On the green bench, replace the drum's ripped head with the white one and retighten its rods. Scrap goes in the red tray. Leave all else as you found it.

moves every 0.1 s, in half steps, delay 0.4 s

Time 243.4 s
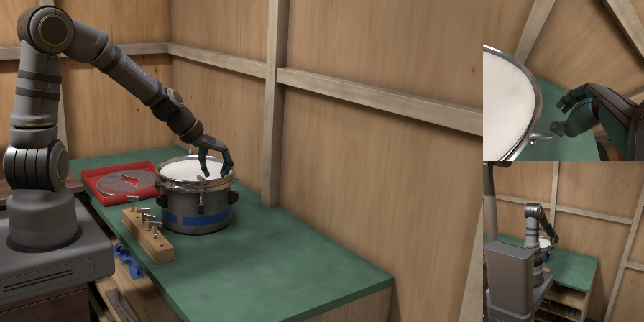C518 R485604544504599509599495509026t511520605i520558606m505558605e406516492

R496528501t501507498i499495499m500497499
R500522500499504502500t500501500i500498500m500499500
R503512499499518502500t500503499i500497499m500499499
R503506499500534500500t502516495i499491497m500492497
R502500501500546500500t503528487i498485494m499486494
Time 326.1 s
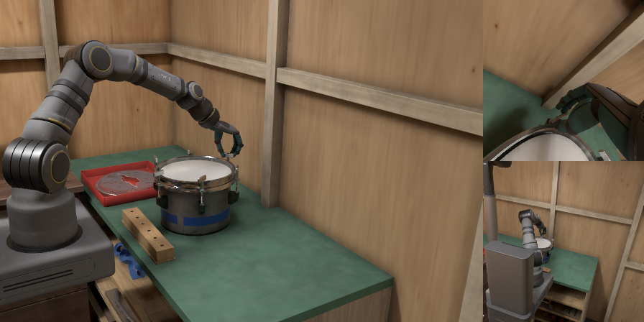C518 R493609595503599510598495520015t508527604i520553605m506556605e416537529

R504500501500544500500m499495498
R504500501500550500500t509507498
R504500501500554500500
R504500499500554500500
R503500499500546500500t506510498i500499500m499494498
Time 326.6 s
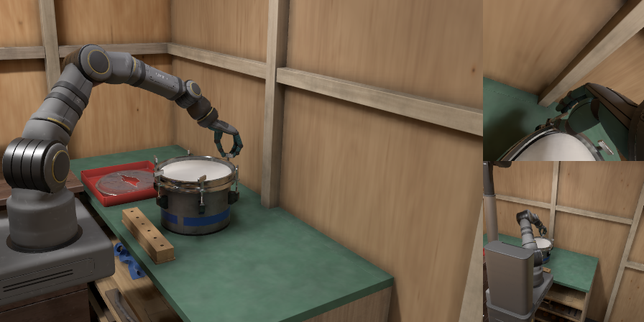C518 R493609595505599509600495502013t508527604i519551604m506556605e414541532

R503500499500530500500t507512497i500498500m499493498
Rt508512497
Rt509510498
Rt509507499i500501500m498494498
Rt509504500
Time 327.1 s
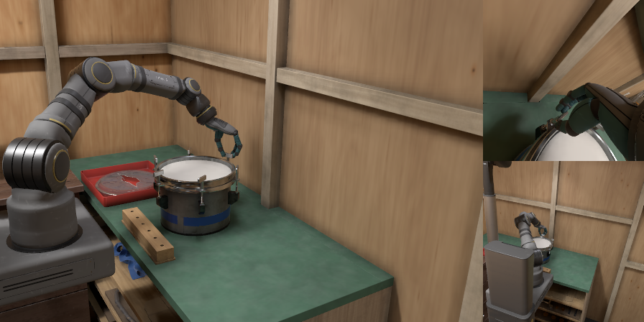C518 R493609596508599507596495471013t504528603i519550604m507557606e414549538

R501500496500500500500t509504500i500502501m499495499
R501500496500492500500t509501500i500503501m499497499
R501498496500480500500t509497501i501505501m499499499
R501498498500470500500t508494501i501506500m499501499
R501494498500464500500t508495501
R500478500500466500500t508495501i500503500m499501500
R498458499500466500500t508496501i500503501m498502500
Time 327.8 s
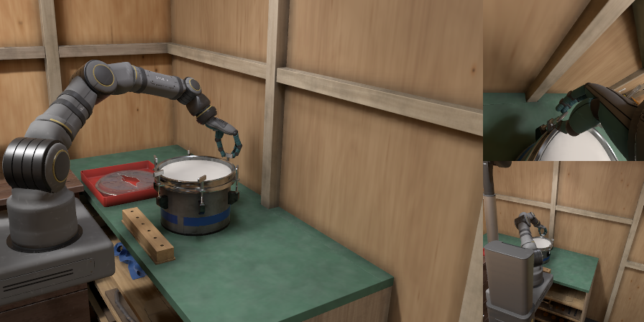C518 R493609596508599507596495472015t505526603i519552605m507557606e414548538

R483444507502462501500t507496500i500503500m499504500
R464442514502452501500t503498500m500503500
R437450526500438500500t498500500m500501500
R415460536500428500500i500501500
R412478537500428500500t497501500
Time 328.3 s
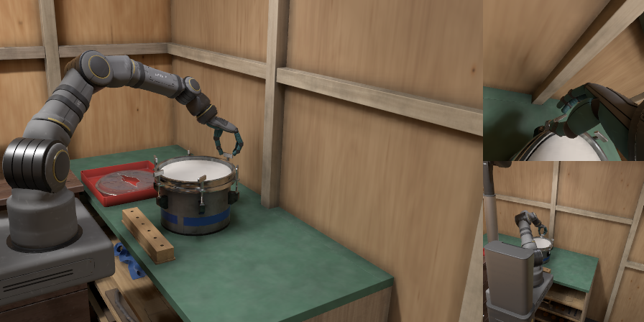C518 R493605596506599508600495495028t514518605i520559605m505559605e413540532

R422496534500434500500
R446516523500450500500
R466528514499466502500
R486524506
hold
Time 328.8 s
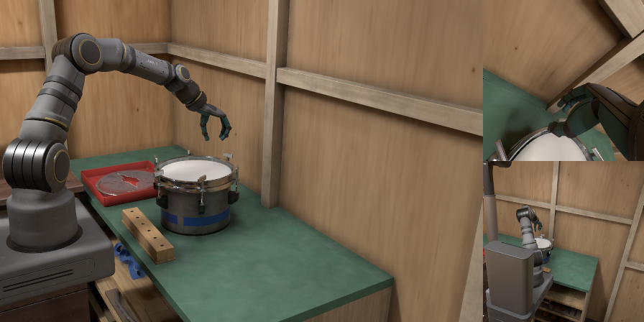C518 R479597602502599510593494537030t513518605i520560605m505561605e411530523

hold
R501502496
hold
hold
hold
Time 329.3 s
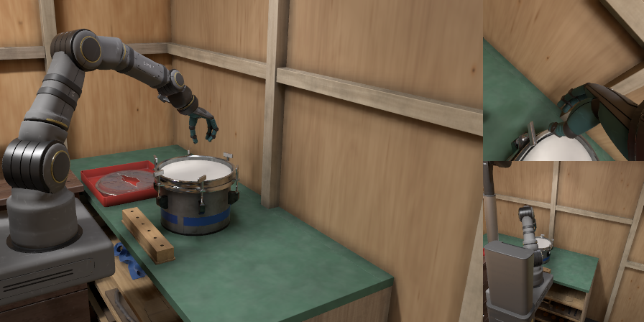C518 R473601604499600510584495554030t513518605i520560605m505561605e412530522

R502514501
R502528501
R502538501
R501538498
R492526491
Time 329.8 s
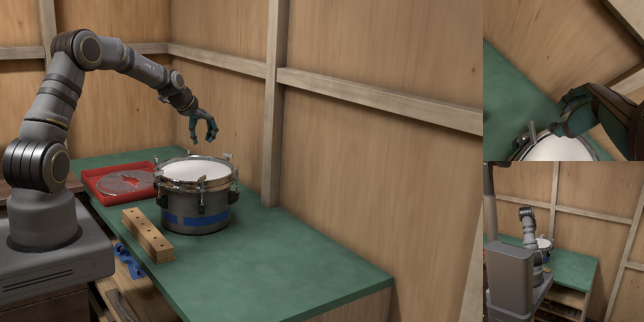C518 R473602604499599510584495554030t513518605i520560605m505561605e412530522

R484514484
R475504481
R469500486
R468500494
R469500505
